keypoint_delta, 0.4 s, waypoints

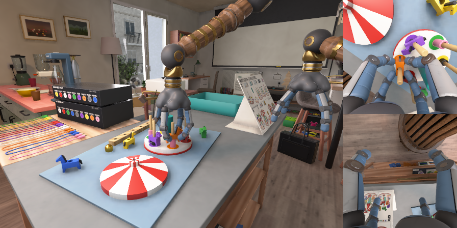R 517 216 682, 0 100 0, -100 0 -3, 195, tips 0 -110 179, 109 0 179, 0 109 179, -109 0 179. L 5 265 633, 0 100 -1, -88 0 48, 42, tips 0 31 178, 30 -1 178, 1 -31 178, -29 1 178. Base. Camera 346, 0 28 96, 100 0 0

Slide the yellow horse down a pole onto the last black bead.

R500500500 L500487501496500502504500498t500501500i503501501m499498501r496499501 B500500500
